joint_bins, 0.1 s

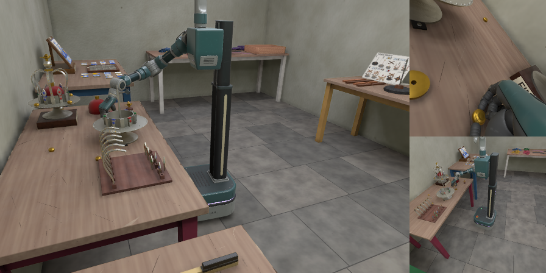R joints 47 29 -66 79 50 -47 6, 599 -30 726, -1 -2 -100, 77 64 -2, 11, tips 17 28 106, 18 64 107, 6 43 73, -10 40 65, -21 39 59. Torso joints 676. Base. Camera 525 1599 1308, -28 -87 -40, -95 30 3

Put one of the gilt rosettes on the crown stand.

128 128 128 128 128 128 128 0 128 128 128 128 128 128 128 128 127 128 128 127 128 129 127 128 128 128 128
